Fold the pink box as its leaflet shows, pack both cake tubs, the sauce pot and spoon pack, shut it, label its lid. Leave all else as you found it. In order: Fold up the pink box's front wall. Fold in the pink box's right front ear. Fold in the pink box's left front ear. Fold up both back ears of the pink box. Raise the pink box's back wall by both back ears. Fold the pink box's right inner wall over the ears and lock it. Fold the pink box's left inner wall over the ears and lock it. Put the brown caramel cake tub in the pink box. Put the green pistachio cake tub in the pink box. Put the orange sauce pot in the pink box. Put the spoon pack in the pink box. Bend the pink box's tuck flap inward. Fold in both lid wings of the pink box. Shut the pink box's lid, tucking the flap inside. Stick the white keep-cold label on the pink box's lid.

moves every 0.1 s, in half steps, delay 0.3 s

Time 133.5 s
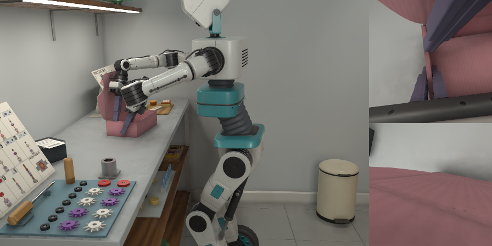C515 R416611681488593466526537589000e480548753 L425625677454587515529500596010e452564592

R514490514 L502512501497500497517e497496503
R531450531505498498511 L502500501e495490502
R537438559506486502500 L500496500499500497500
R544460586507474505523e529476580
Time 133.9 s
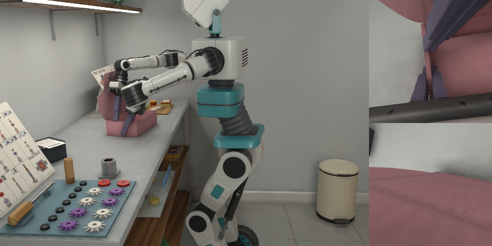C515 R416611681488593466526536589000e480548753 L425626677454587514529500596009e452564592

R546482602506468502500e538484585 L498496499
R547494611506464502513 L500496500
R546498612507462503500 L500496500
R546498612507462503512 L503490499
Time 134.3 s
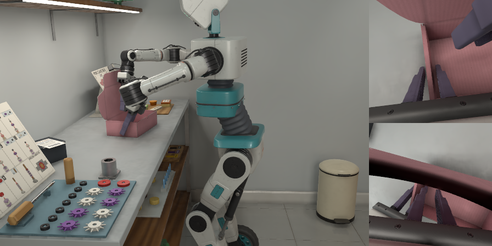C515 R425601696490594469514532594023e484542767 L425625677455588514530500596027e452563592

R548498613507464503500 L520458493
R548496613507464503512e559492564 L539424489
R546496612507462503500 L543412484
R545498612509462504508 L533418476498502495503
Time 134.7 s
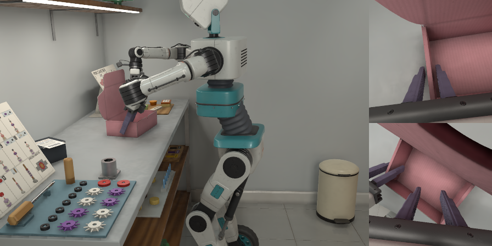C515 R435601721496596471486528595048e495542785 L425623676455588514529500596027e452562592

R543502611509464504500 L501444453490510481500e507452464
R539502614507462503504 L469466432484518468506
R535504614507460503500 L451476423482520463500
R532508616509460504500 L446478419482522463509
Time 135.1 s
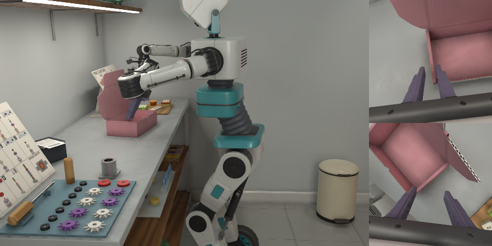C515 R445600746500597476459521589068e509541798 L433605672458590514532500595027e451555590

R529508619509460504500e544492524 L446476417483522461500
R525510617509458505500 L451478423484520464500
R523510616509458505500 L471486454489512479500
R525512619511458504500 L491496486
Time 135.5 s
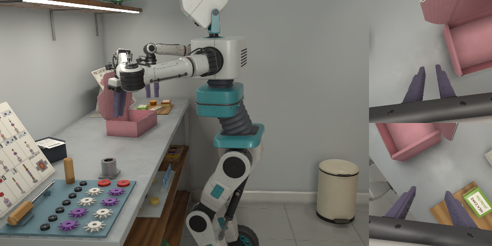C515 R453601772503598482434515573072e521541805 L422599654486599505546501589027e454547580

R525510619510456506500 L501502498497502501500
R525510617509456505500e531496510 L500502500
R523510618509458504500e521494506
R523510618510458506500e517496507
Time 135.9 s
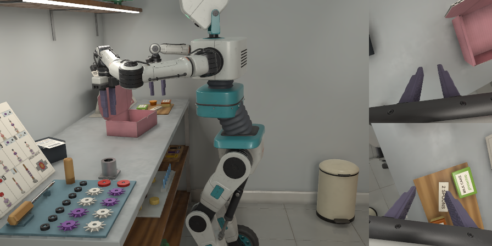C515 R459603798503599490413508549072e530541809 L417596646501600500553499585036e453545582

R523510616509458505500
R522508609509460505500
R513506567507476503500
R502502522504492501500
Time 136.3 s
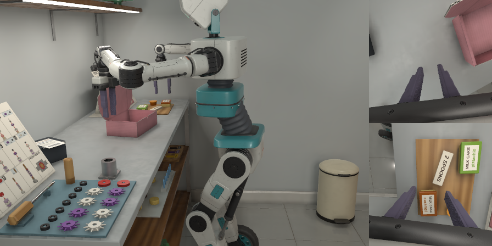C515 R464605825502600496402502519072e536540811 L417597646500600500553500585036e453544582

R498500499
hold
R498506499
R497532501
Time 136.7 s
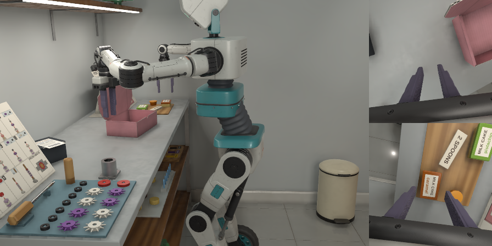C515 R466606837500600499400500504072e537541811 L417597646500600500553500585036e453544582

R499558502500498500500 L500500500
R500564500
R500556500
R500548500
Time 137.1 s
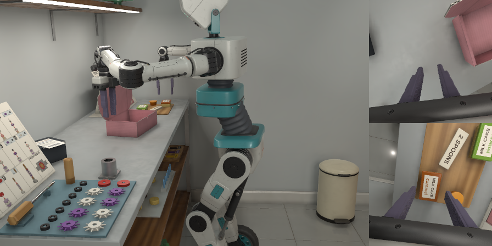C515 R466611837500600500400500504072e537542811 L417597646500600500553500585036e453544582

R500542500
R500524500
hold
hold
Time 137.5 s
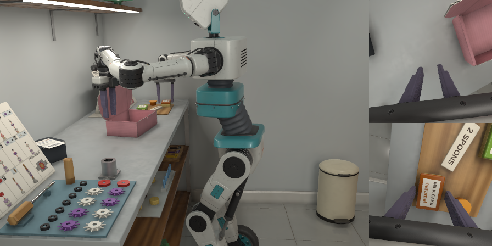C515 R466623837500600499400500503072e536546811 L417596646500600500553500585036e453544582

R500500500500500500497
hold
hold
hold
R500500500500500500497
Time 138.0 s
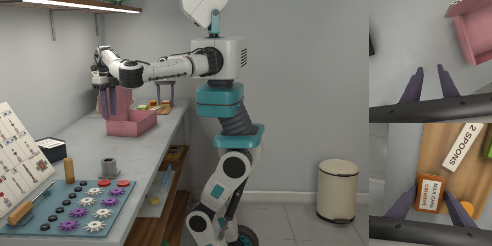C515 R466625837500600500400500503072e536547810 L417597646500600500553500585036e453544582

hold
R500500500500500500497
hold
R500500500500500500497
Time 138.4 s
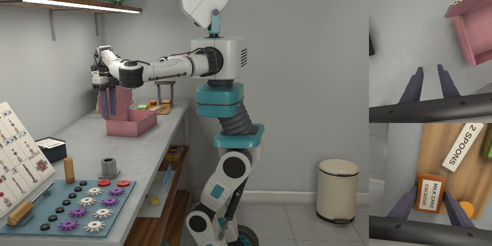C515 R466625837500600500400500503066e536547810 L417597646500600500553500585036e453544582

hold
R500500500500500500497
hold
R500500500500500500497
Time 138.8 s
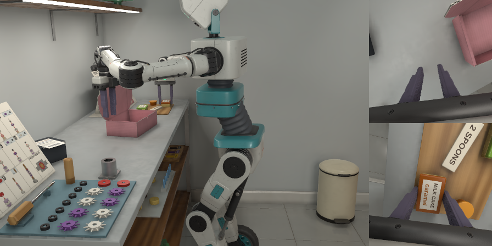C515 R466625837500600500400500503060e536547810 L417597646500600500553500585036e453544582

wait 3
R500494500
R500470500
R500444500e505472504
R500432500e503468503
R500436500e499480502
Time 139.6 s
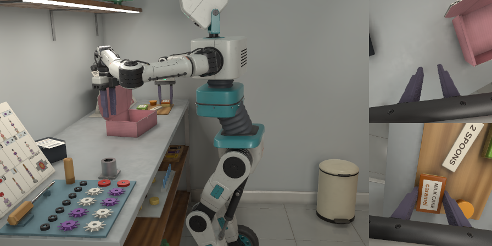C515 R466625837500600499400500503058e536547810 L417597646500600500553500585036e453544582

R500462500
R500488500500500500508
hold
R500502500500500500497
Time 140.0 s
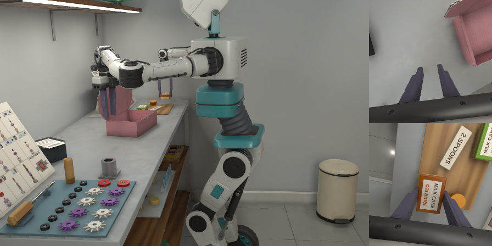C515 R466611837500600500400500503058e537542811 L417596646500600500553500585036e453544582

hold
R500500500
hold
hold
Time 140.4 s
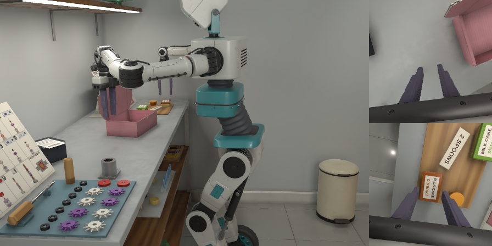C515 R466610837500600500400500503056e537542811 L417597646500600500553500585036e453544582

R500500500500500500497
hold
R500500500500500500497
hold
